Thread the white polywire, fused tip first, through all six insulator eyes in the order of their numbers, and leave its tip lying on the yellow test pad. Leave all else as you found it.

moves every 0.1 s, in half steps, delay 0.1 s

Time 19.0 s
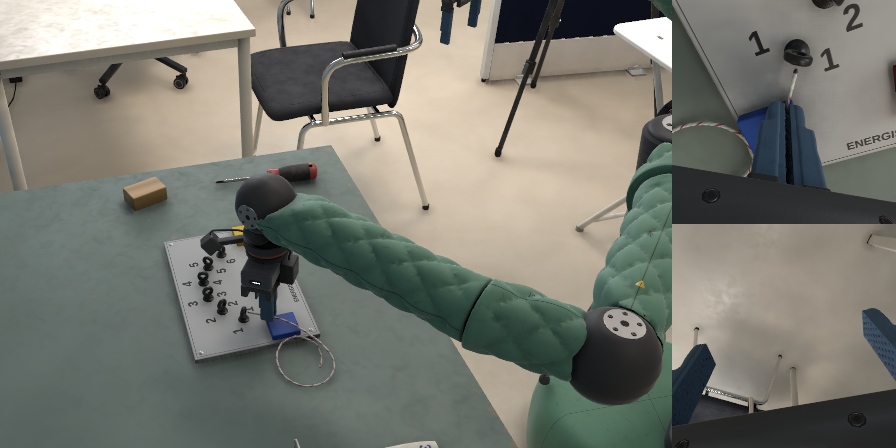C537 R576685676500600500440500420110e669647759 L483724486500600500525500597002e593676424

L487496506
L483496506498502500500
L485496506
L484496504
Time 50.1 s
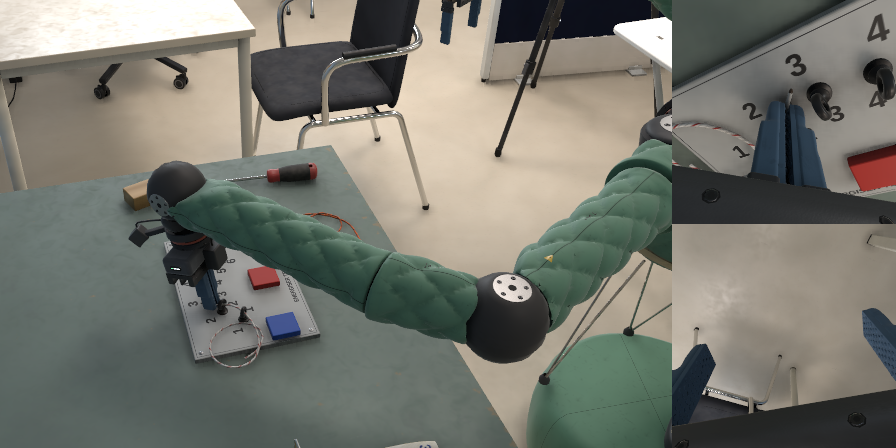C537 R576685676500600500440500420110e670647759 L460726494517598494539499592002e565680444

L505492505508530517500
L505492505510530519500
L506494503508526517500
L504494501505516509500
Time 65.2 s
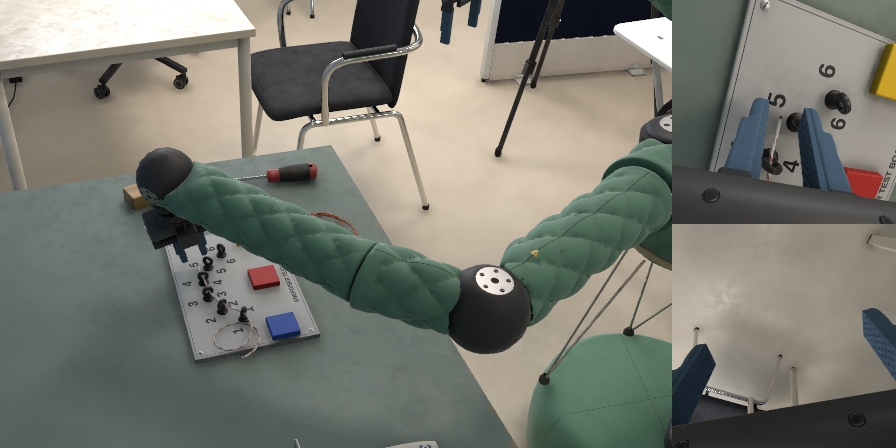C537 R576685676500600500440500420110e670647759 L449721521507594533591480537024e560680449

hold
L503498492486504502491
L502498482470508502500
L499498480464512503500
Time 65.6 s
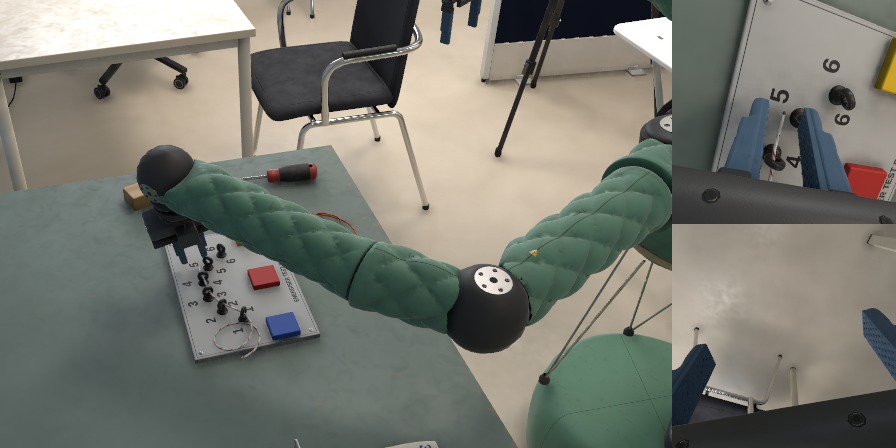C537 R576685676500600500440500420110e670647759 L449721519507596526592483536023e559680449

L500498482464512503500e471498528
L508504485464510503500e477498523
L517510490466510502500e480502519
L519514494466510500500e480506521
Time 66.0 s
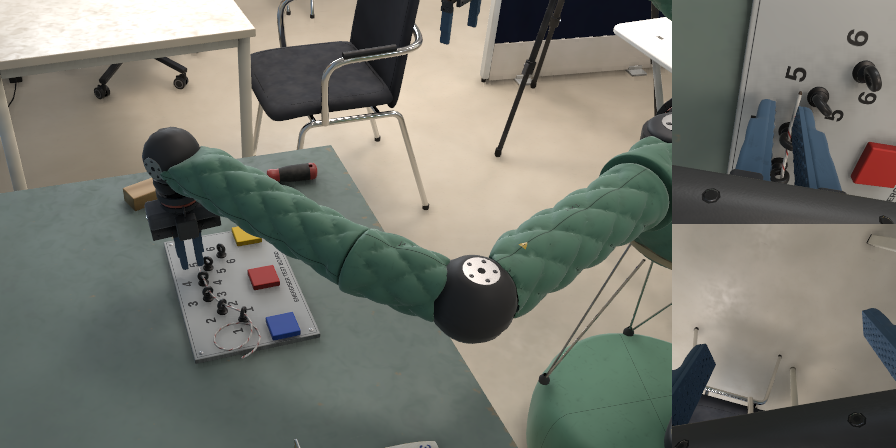C537 R575685676500600500440500420110e669647759 L449723515506600500595494532015e556680452

L518512496466510502500e480504521
L512506498478508501500
hold
L504496498
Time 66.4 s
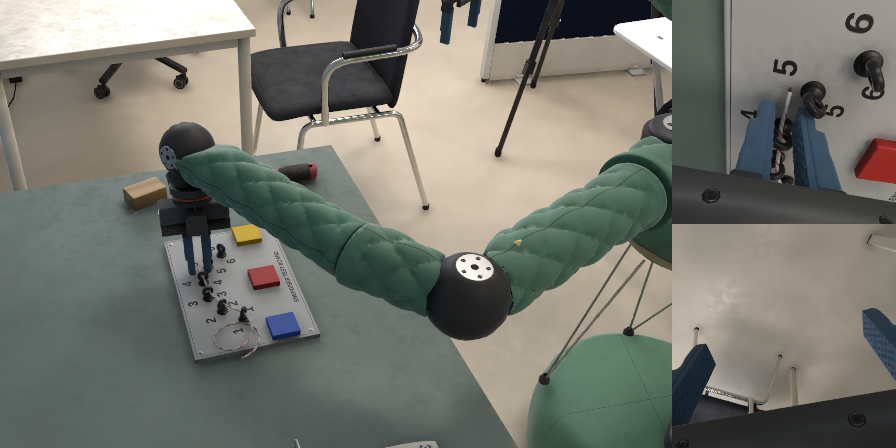C537 R576685676500600500440500420110e669647759 L452725514505598480596500526015e554680454

hold
hold
L502498500498496500500
L504500499498494500485
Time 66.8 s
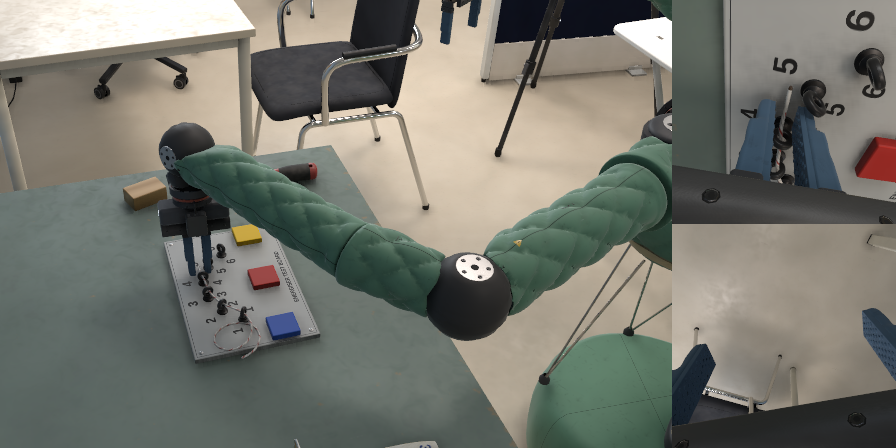C537 R576685676500600500440500420110e669647759 L452725514506598480596500527015e554680454

L504498499498496500500
hold
hold
L502496500502500500500
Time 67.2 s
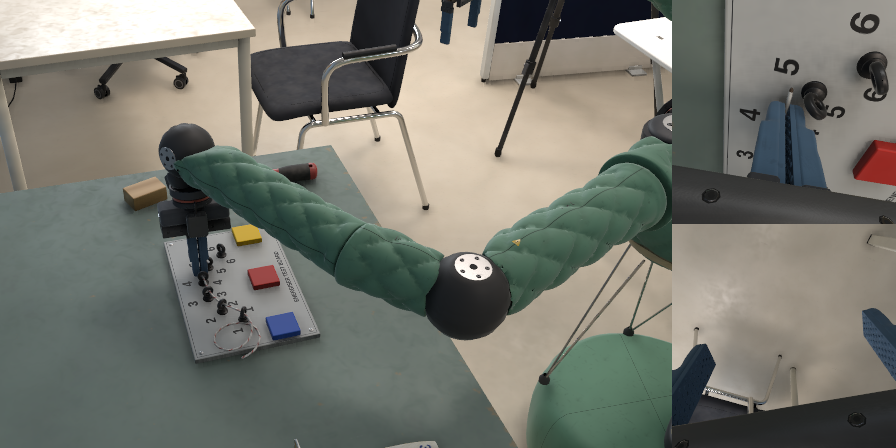C537 R576685676500600500440500420110e669647759 L452726514506598479596500529002e554680455

L504494499508508501500
L506492499515514504500
L506492499519518506500
L506492499521518503500
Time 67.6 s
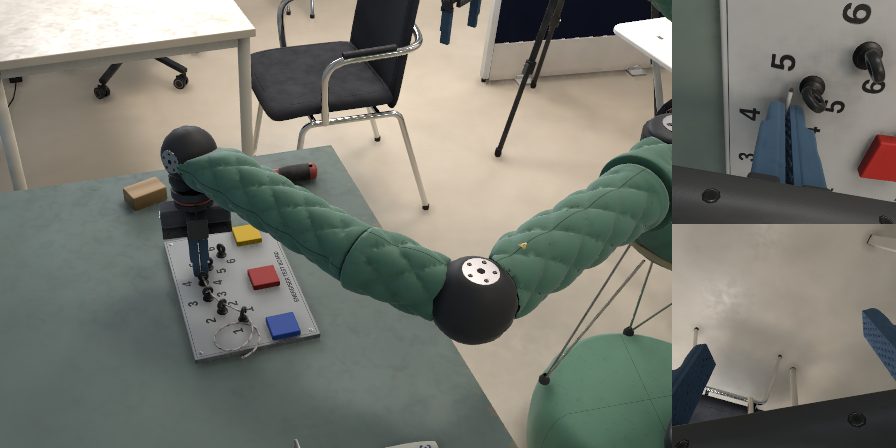C537 R576685676500600500440500420110e669647759 L452726514503599486597500522002e556680452

L506492499519518504500
L504492501519516504500
L504494501510510503500
hold
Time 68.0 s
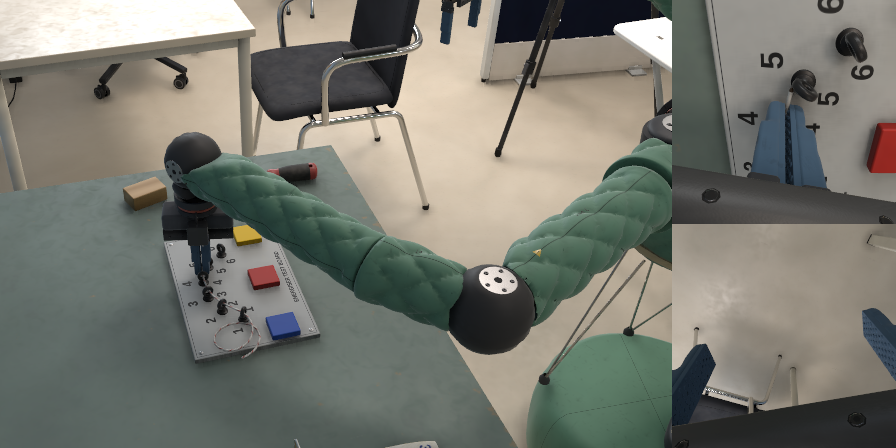C537 R576685676500600500440500420110e670647759 L453725514500600499599500510002e561680448

hold
hold
L504496501502508500500
L508496501502516498500
L508496501500520500500
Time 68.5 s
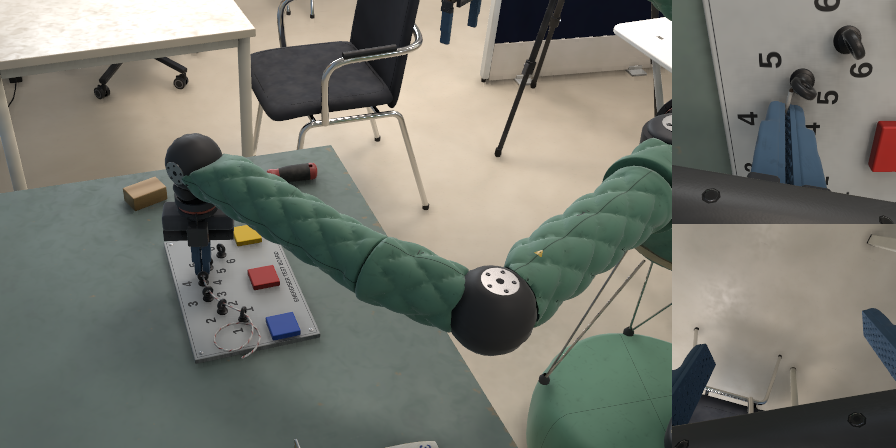C537 R576685676500600500440500420110e669647759 L453725514500600500600500508002e561680447

L506496503500520500500
L503496508500520500500
L499496510500520500500
L500496512500520500500
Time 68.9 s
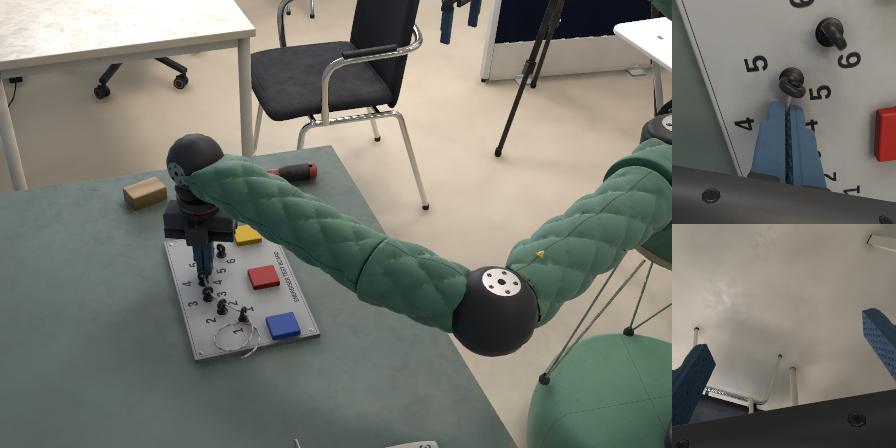C537 R576685676500600500440500420110e670647759 L454725514500600500600500492002e561680447

L501496510500520500500
L501494506500514500500
L502494502500504500526
hold
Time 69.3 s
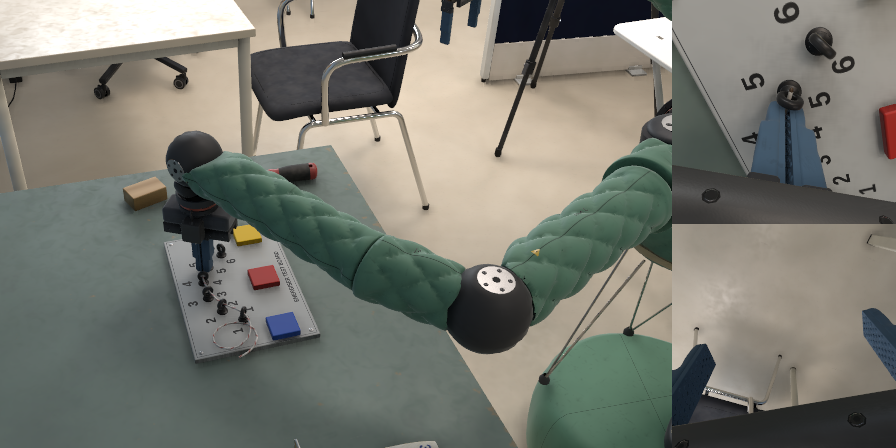C537 R576685676500600500440500420110e669647759 L453725517501600500598499478002e560680448

hold
hold
hold
hold
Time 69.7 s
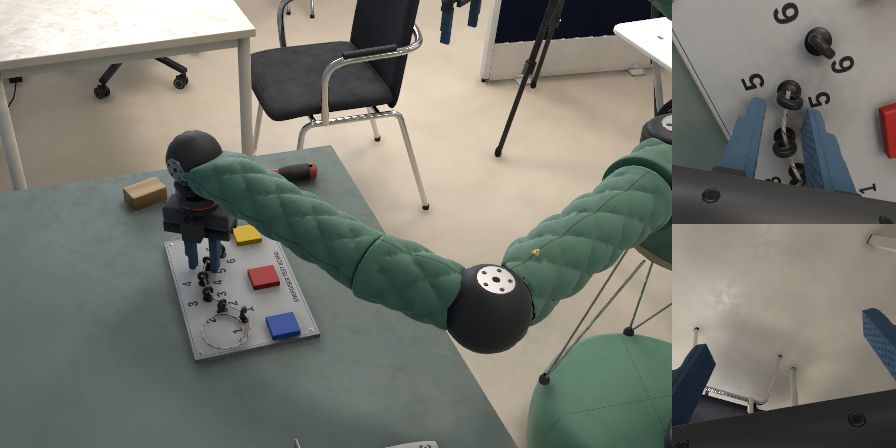C537 R576685676500600500440500420110e669647759 L454725517501600500598499478028e560680448

hold
hold
hold
L506496515497502490500
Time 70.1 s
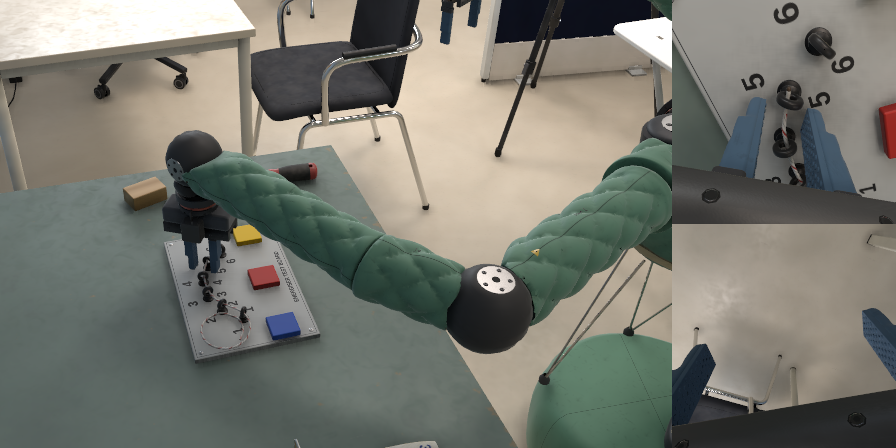C537 R576685676500600500440500420110e669647759 L454725517501600500598499478028e560680448

L508498529493502479500
L507498535493502475500
R502498502 L508496531495500476500
L506496519496500484500
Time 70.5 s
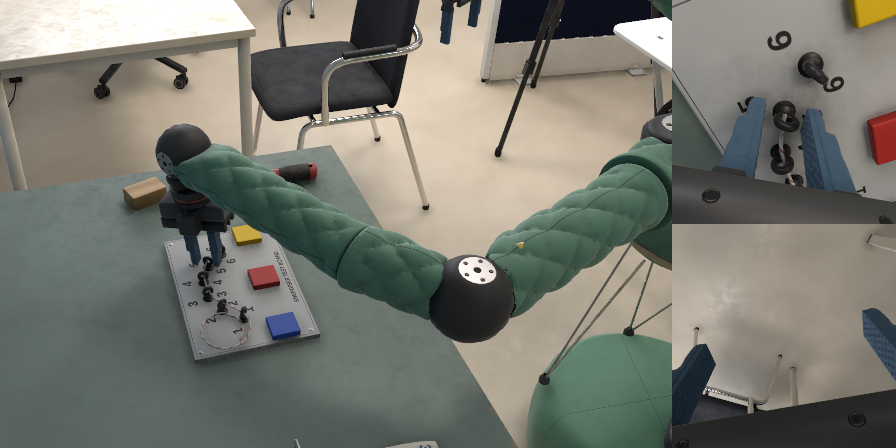C537 R575686676500600500440500420110e669647759 L454725521513599497596486477028e554681455

R506496499
L504494498
L504494499500500500472
R502498500
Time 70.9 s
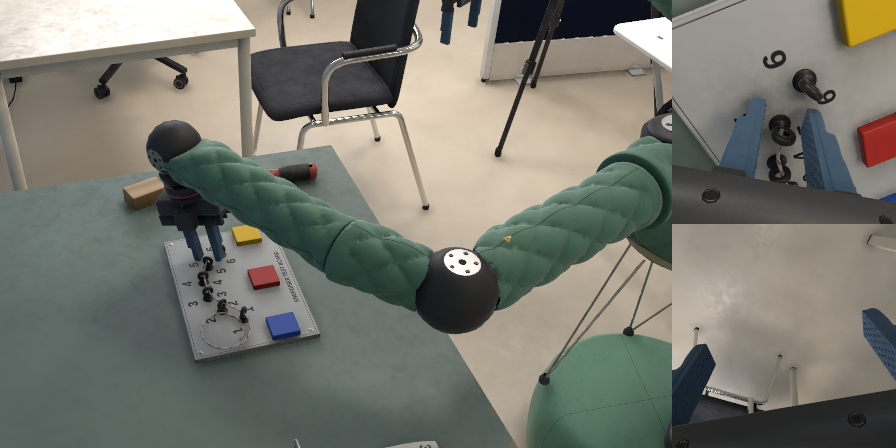C537 R576685676500600500440500420110e670647759 L455725523520598495595479478028e551681458

hold
L502496500
hold
R502496502
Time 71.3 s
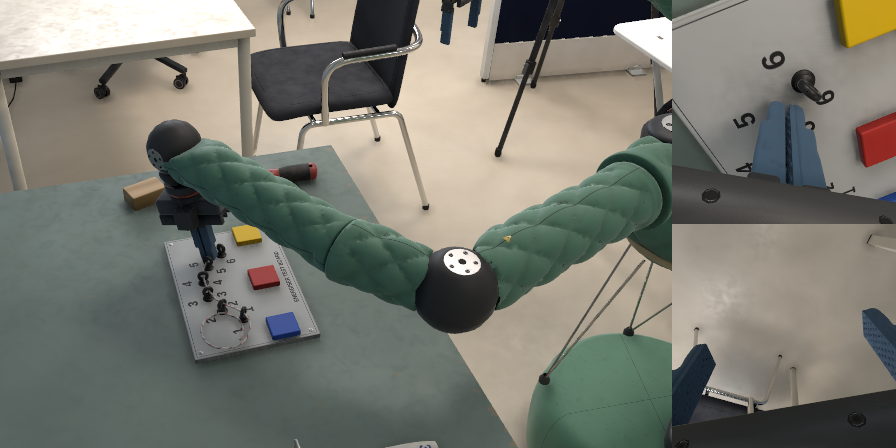C537 R576686676500600500440500420110e669647759 L455725524520598495595479478002e551681458

L502496502502498502500
L501494504512490500500
L501492508520480497500
L499490508524474497500
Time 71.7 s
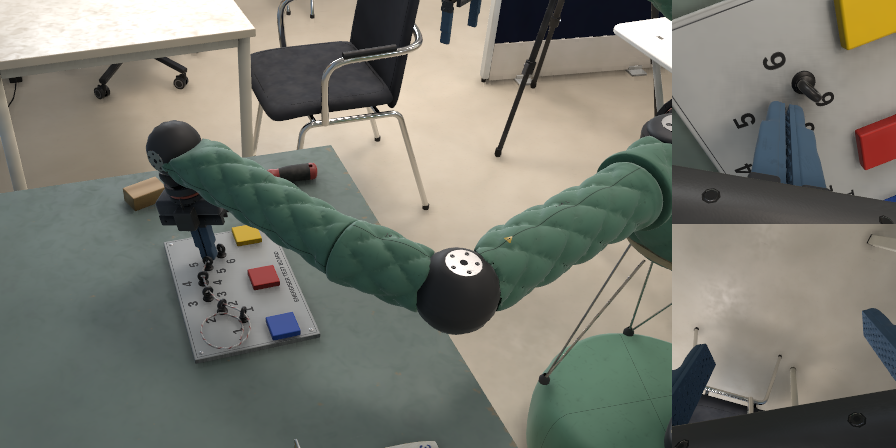C537 R576685676500600500440500420110e669647759 L455725524520598497596480479001e551681457

L499488510524474499500
R504498499 L500486514522476499500
L500484518520480499500
L499484526512488500500
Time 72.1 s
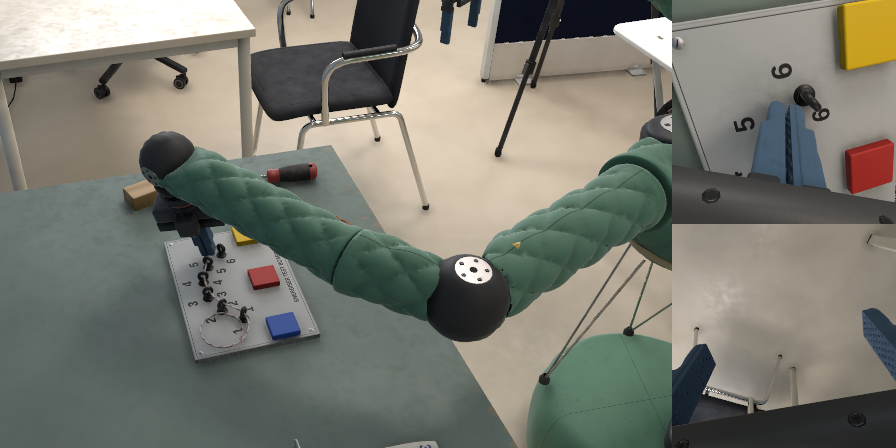C537 R576685676500600500440500420110e670647759 L454723526520596520598480495002e554681454

L500486532
L501490524
L501494508500500500522
hold
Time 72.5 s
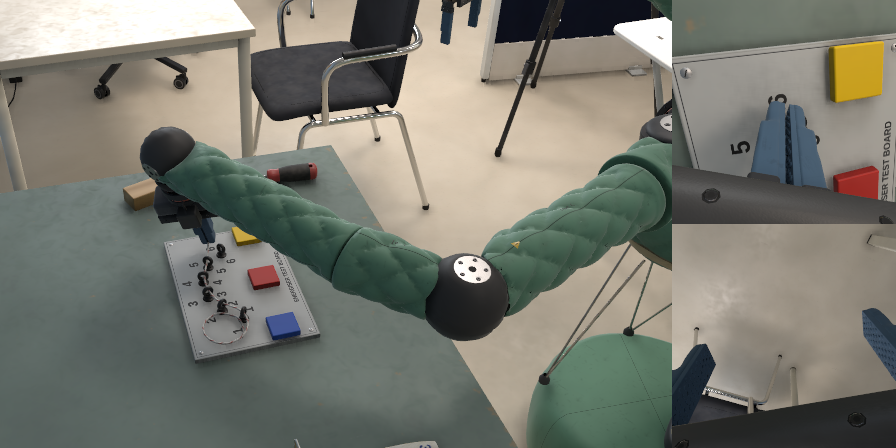C537 R576685676500600500440500420110e669648759 L454721532519595526598480499002e553681455

hold
L504496501
hold
hold
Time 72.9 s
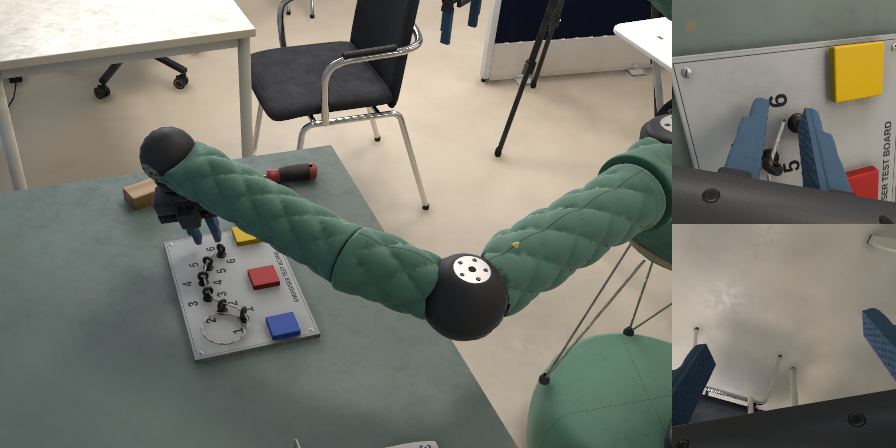C537 R576685676500600500440500420110e670647759 L454721532519595526598480499024e553681455

hold
hold
hold
hold
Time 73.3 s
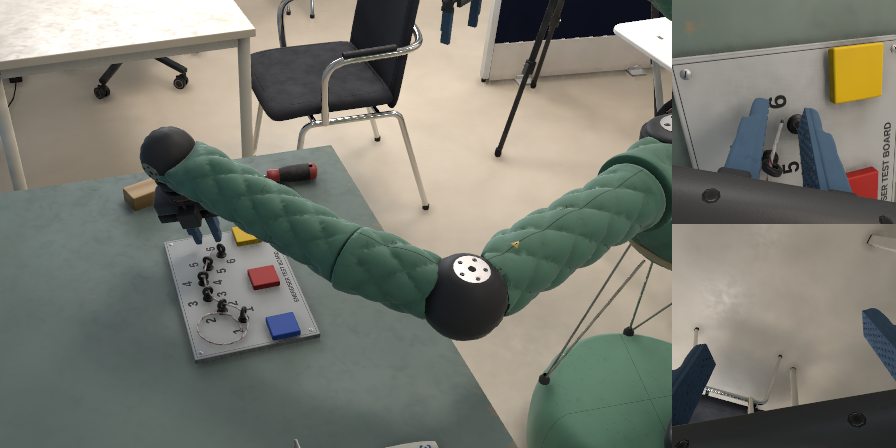C537 R576685676500600500440500420110e670647759 L454721532519595526598480499024e553681455

hold
hold
L499496492489506505491
L494496483475510513500e484494516
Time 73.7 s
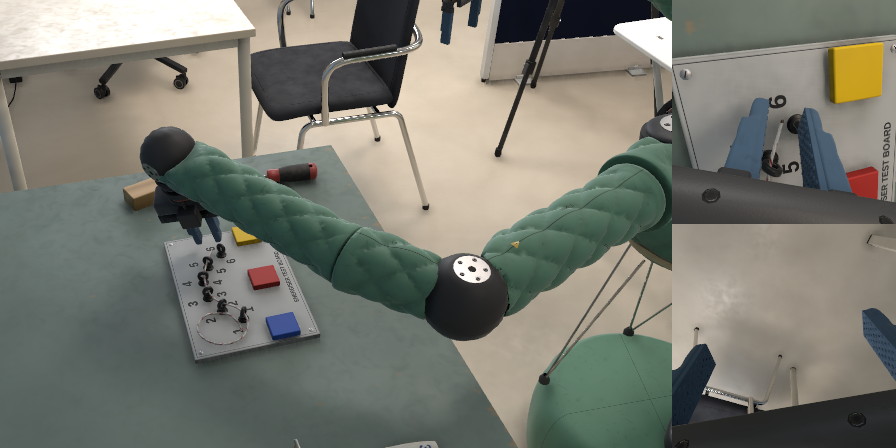C537 R576685676500600500440500420110e670647759 L454721532519595526598480499024e553681455

L492494481472512516500
L494496481472514516500
L504506481470514516500
L512512484470512516500
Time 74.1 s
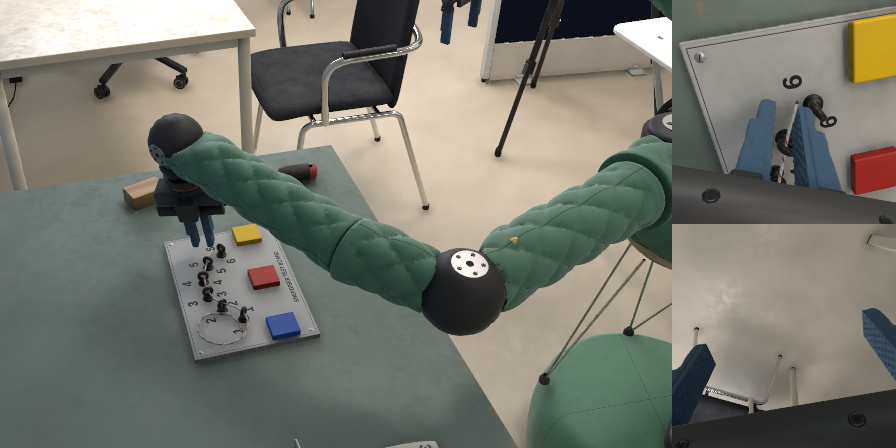C537 R576685676500600500440500420110e670647759 L452721528511599506599490494015e552680456

L516514484472512516500
L516512486473512513500
L511506493483506508500
L506498497
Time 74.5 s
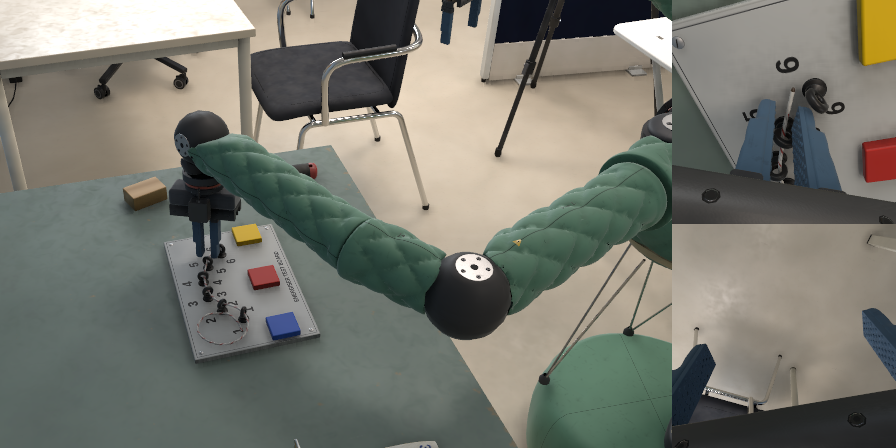C537 R576685676500600500440500420110e669647759 L454725525499599484599499485015e554680454

L502496500498500502500
hold
L502496500500500500500
hold
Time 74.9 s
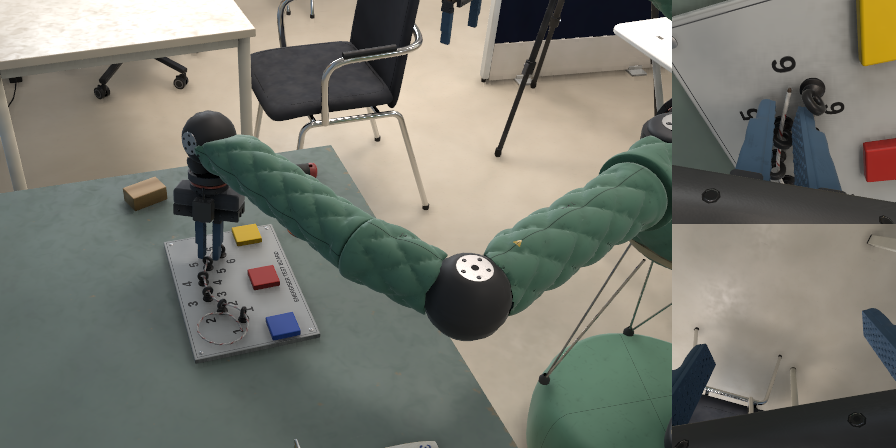C537 R576685676500600500440500420110e669647759 L455725524497598481599500485015e554680454

L502496500502498500500
L502496500502496500485
L502496498
hold
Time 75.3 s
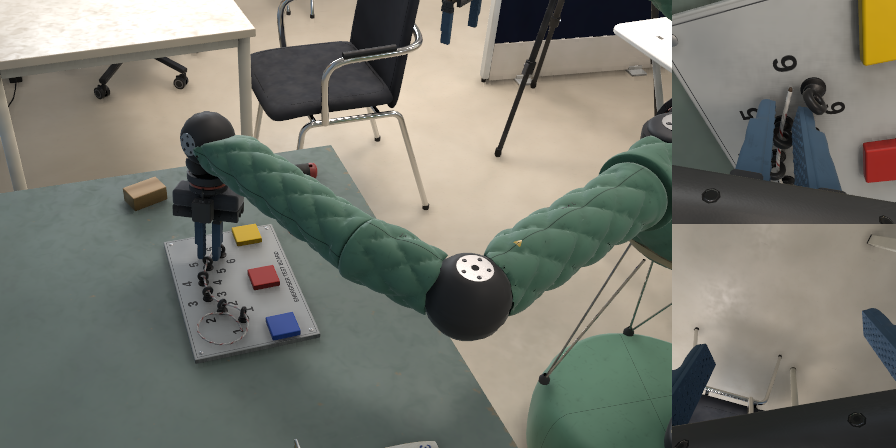C537 R576685676500600500440500420110e669647759 L454726524497598482599500486015e554680454

L502496500
L502496502502500500500
L504494501510510497500
L506492499520520495500
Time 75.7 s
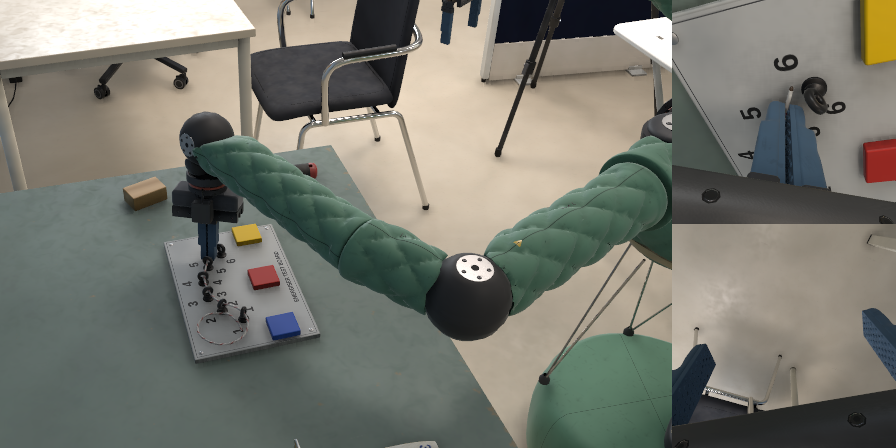C537 R576685676500600500440500420110e669647759 L454726524498598483599500486002e554680454

L508492497524522495500
L506492499522520497500
L504492499514512498500
hold
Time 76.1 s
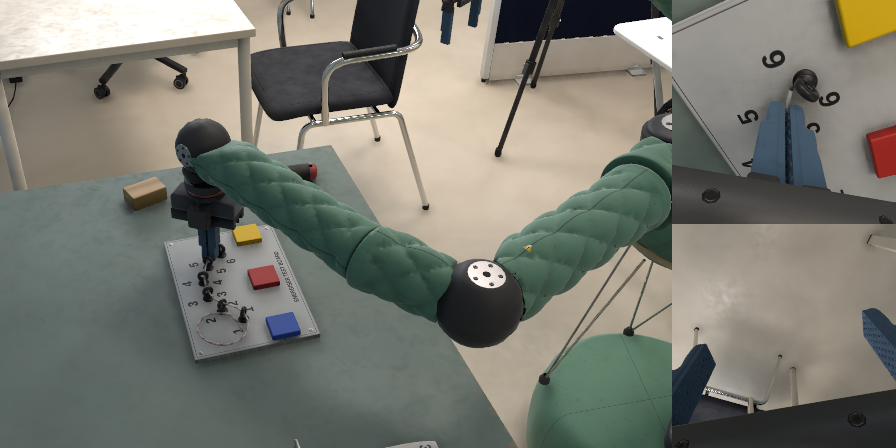C537 R576685676500600500440500420110e670647759 L455725524500600498596500471002e558680450

hold
hold
hold
L506496499498506500500
